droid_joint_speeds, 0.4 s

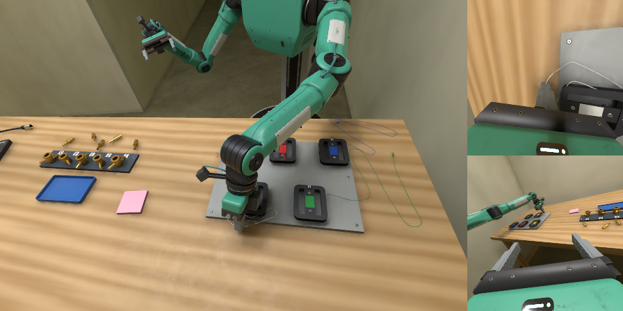R joints 25 28 8 114 -86 78 -26, 574 -231 184, 40 90 -16, 90 -42 -15, 110. L joints 83 31 -73 32 -111 73 114, 859 490 27, 31 11 -94, -86 -38 -33, 0. Torso joints 494. Camera 1005 723 586, -40 -55 -74, -71 70 -13

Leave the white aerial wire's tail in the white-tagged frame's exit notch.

[0.00, 0.00, 0.00, 0.00, 0.00, 0.00, 0.00, 0.00, 0.10, 0.02, 0.01, 0.00, 0.01, 0.12, 0.09, 1.00, 0.000]
